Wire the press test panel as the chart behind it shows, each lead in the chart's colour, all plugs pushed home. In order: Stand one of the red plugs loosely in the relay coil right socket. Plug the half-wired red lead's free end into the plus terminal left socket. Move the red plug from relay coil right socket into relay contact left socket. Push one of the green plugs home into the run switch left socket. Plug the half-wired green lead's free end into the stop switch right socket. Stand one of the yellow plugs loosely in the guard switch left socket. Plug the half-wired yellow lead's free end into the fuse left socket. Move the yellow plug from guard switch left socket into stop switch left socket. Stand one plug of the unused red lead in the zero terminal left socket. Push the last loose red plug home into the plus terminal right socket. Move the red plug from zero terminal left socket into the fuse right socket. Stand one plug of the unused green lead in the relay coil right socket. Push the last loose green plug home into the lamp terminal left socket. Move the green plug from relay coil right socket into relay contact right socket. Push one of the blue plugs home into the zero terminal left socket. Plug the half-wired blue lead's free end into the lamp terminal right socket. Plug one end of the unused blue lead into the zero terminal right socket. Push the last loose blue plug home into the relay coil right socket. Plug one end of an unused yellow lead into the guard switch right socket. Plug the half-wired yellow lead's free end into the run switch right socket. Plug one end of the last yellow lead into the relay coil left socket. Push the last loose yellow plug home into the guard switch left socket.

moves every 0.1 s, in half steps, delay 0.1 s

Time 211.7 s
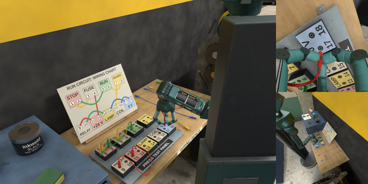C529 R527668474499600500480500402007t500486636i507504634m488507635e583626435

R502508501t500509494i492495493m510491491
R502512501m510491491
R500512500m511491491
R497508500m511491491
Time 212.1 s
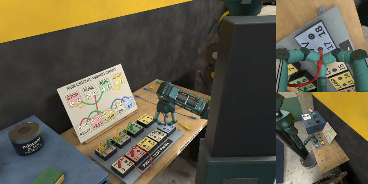C529 R527670475499600500480499402007t500486636i507504633m488507635e584626434

R496508499m510491491
R498508499m510491491
R500506500i492495493m510491491
R500506500m510491491
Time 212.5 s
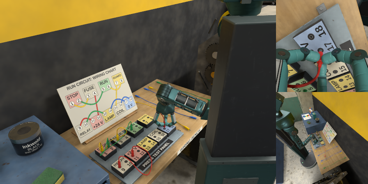C529 R526671475499600500480500402007t500486636i507504633m488507635e584626434

R500508500m510491491
Rt500510493i491494492m512490490
Rt500512492i489493490m514489488
Rt500513490i487492488m515488486
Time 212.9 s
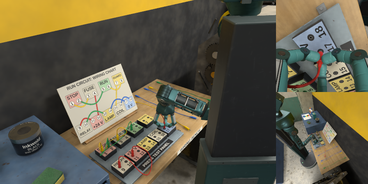C529 R526672475499600500480500402007t500486635i507504633m488507635e584626434

Ri487492488m515488486
R501502498m515488486
Rt500507496i493496495m508493494
R500498500t500500501i499500500m501500500
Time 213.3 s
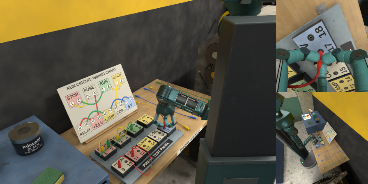C529 R526673475499600500480500402007t500486635i507504633m488507635e584626434

R500496500t500499500i501500500m499500500
R499492502t500498500i502501500m498501500
R499478502502498501500t500498499
R500456500502496504500t500497500i503502500m498501500
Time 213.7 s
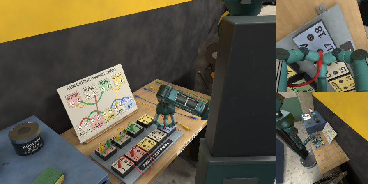C529 R526672475499600500480499402010t500485636i508505633m487508636e584626434

R502430501507500504500t500495500i507504501m496502500
R505404507512510502500t500497500i507504502
R514412530515522497500t500498500i506503502
R533446566516532493500m499501501
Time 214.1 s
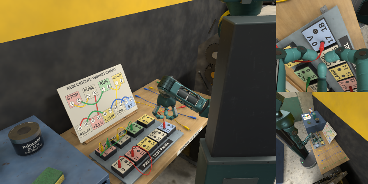C529 R527657475497600505478504402020t500480636i514508634m484509636e582626435

R546484595517540488500
R550516606516544484500i501501501
R552536607514546483500
R552542607515548481500
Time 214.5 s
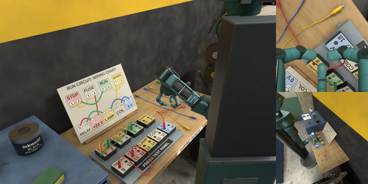C529 R537653497510598517450520416023t500480636i517510636m482510637e572626440

R550546606515548481500
R548548605515546481500
R550548603515546481500
R548546599515544481500
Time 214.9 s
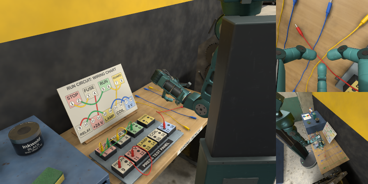C529 R548662520529593520428535441024t500480636i517510636m482510637e563623453

R541542591514538483500
R536536576513532485500
R525526552509522489500
R511510525505510497500
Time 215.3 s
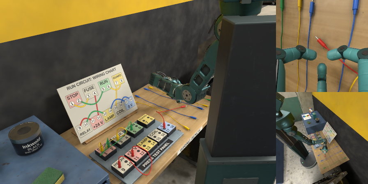C529 R557670538546587518420549466024t500480636i517510636m482510637e554615470

R503502505
hold
hold
hold
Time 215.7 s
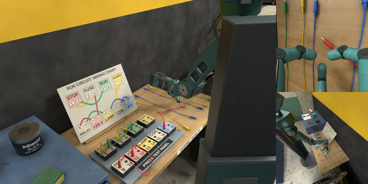C529 R558671540547587518419550469024t500480636i517510636m482510637e554615471

R513518500500502500500
R524536499500506500500
R528548500500508500500
R527552502500508500500
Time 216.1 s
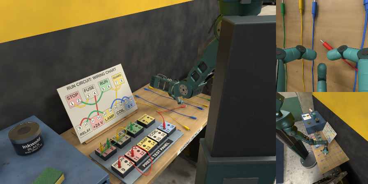C529 R560675539547587517419550470024t500480636i517510636m482510637e554615472

R516546500
R506534499
R500522500
R499512502
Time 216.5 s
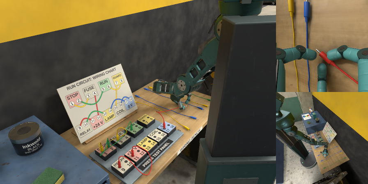C529 R564686539548587515418550473024t500480636i517510636m482510637e552611478

hold
hold
Rt500503500i498499500m502499500
Rt500505500i496498500m504498500
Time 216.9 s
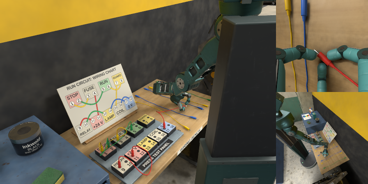C529 R564686540547587515418550473023t500480636i517510636m483510636e552610479

hold
R501502498t500504500i496498500m504498500
Rt500499500i499500500m501500500
Rt500501499i497498498m503498498
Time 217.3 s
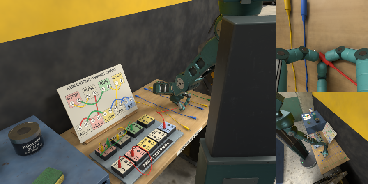C529 R564686540547587515417550473013t500485636i513508636m487508636e552610479

Rt500503498i495497497m505497497
Rt500505498i494496496m506496496
Rt500503498
hold
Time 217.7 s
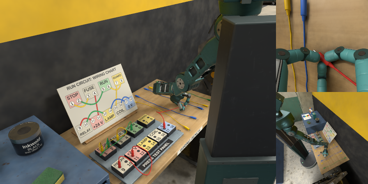C529 R564686540547587515418550473011t500488634i512507636m487507636e552610478

hold
R501494498
R501488498
R500478500
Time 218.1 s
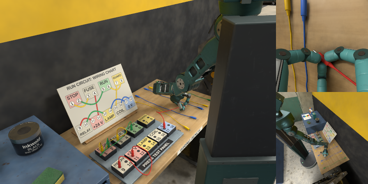C529 R564686539547587515418550473010t500489633i512507636m487507636e553612477

R499470502
R500464500
R500464500
R500478500
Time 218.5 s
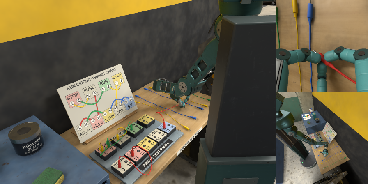C529 R564680540547587515418550473010t500489633i512507636m487507636e555614474

hold
R500500500501500498500
hold
hold
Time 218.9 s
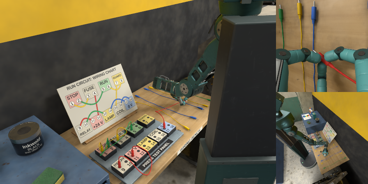C529 R564677539548586515418550473010t500489633i512507636m487507636e555614473

R488482480496488502500t500501500i493496495m507496495
R477462455492474501500t500502499i492495494m509495493
R471448432489466501500
R465440420487460503500i491495493m509495493
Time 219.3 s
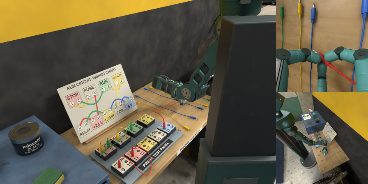C529 R561672533545587518422549461009t500490632i512507636m488507636e560621461

R462434414486454504500m509495493
R459432412485452503500
R450436412485452503500
R438444415485452503500t500500501
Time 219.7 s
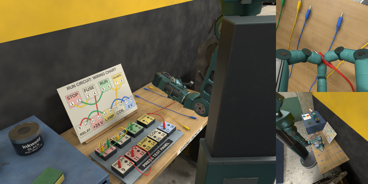C529 R552657515536590523439541432009t500490632i512507635m488507636e569625444

R421458422483452502500m510495493
R408472432483452502500
R396484440485452503500
R392494445483452504500
